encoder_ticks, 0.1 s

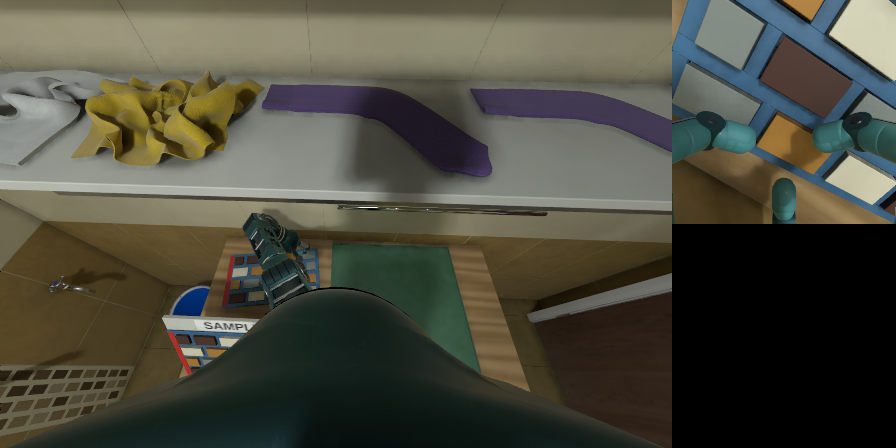R joints -32 34 44 -36 -97 -63, 484 177 33, -1 -2 -100, -12 99 -2, 45, tips 0 -31 136, 27 15 137, -27 16 137. Torso joints 779. Base. Head 0 57. Camera 100 0 861, 54 0 -84, 0 -100 0
1680,2440,2543,1633,942,1329,45,0,-31,136,27,15,137,-27,16,137,779,0,0,2048,2049,2700

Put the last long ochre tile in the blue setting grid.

1690,2375,2703,1612,908,1221,57,0,-38,144,33,19,145,-33,19,145,779,0,0,2048,2050,2700
